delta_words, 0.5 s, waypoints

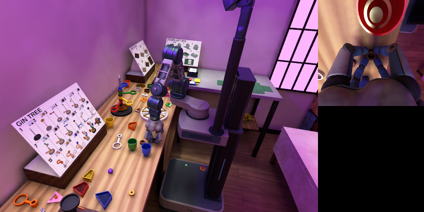R 2 783 905, 0 100 0, 59 0 -80, 28, tips 0 -23 157, 24 0 157, 0 24 157, -23 0 158. Base. Camera 802, 2 51 86, 100 -4 0

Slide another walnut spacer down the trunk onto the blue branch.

R left 2 up 20 away 2 cw 1 close 18t500519489i470500482m500470482r530500481 B500500499
